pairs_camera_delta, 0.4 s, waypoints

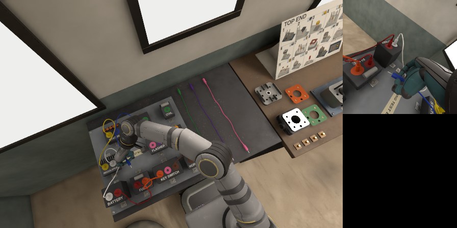R -188 209 798, 19 55 82, -83 53 -16, 2, tips 15 28 90, 15 48 92, 5 37 54. Base. Camera 901, -6 -36 -93

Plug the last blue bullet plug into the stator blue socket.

position x=-46 y=-86 z=-47 rotation rx=+19.1 ry=-18.1 rz=-4.0 grip=-2 thumb thumb_x=+1 thumb_y=+3 thumb_z=-2 index index_x=+1 index_y=-3 index_z=-2 middle middle_x=+0 middle_y=+0 middle_z=+0
